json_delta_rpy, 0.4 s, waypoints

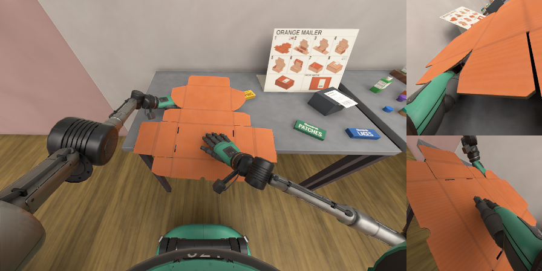R 406 -54 770, 21 11 -97, 85 47 24, 30, tips 55 104 75, 26 144 97, 4 153 102, -18 144 98, -40 122 85. L 704 140 741, 22 -27 -94, -44 83 -35, 30, tips 55 -104 75, 27 -144 97, 4 -153 102, -17 -145 98, -40 -122 85. Base. Head 0 43. Camera 151 0 1255, 61 0 -79, 0 -100 0

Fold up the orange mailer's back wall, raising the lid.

{"right": {"position": {"x": 2.0, "y": 2.0, "z": -34.0}, "rotation": {"roll": 0.0, "pitch": -0.1, "yaw": -0.3}, "thumb": {"thumb_x": -0.1, "thumb_y": 0.1, "thumb_z": -0.1}, "index": {"index_x": 0.9, "index_y": 0.0, "index_z": 0.5}, "middle": {"middle_x": -0.2, "middle_y": -0.4, "middle_z": 0.3}, "ring": {"ring_x": -0.1, "ring_y": -0.7, "ring_z": 0.8}, "little": {"little_x": -0.1, "little_y": 0.0, "little_z": 0.0}}, "left": {"position": {"x": -0.2, "y": -0.2, "z": 0.5}, "grip": 0.29, "thumb": {"thumb_x": -0.1, "thumb_y": 0.0, "thumb_z": 0.1}, "middle": {"middle_x": -0.1, "middle_y": 0.0, "middle_z": 0.0}, "ring": {"ring_x": -0.1, "ring_y": -1.5, "ring_z": -0.9}, "little": {"little_x": -0.1, "little_y": 0.0, "little_z": 0.0}}, "base": {"forward": 0.3, "left": 0.2, "turn_left": 0.0}}
